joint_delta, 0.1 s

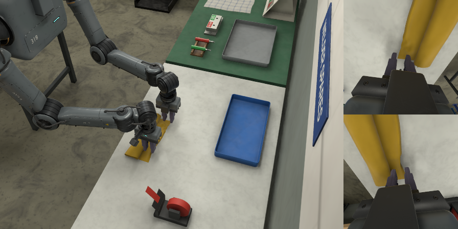R joints 16 -7 -13 80 -21 -97 -55, 501 -84 890, 1 0 -100, 100 0 1, 22. L joints 18 -6 -13 78 -15 -97 -61, 516 94 891, 0 0 -100, -100 0 0, 23. Torso joints 556. Base. Camera 877 -824 1976, -24 64 -73, 94 35 -1

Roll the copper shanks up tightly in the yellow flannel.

R500504496488501513502500 L499503497490501512502500
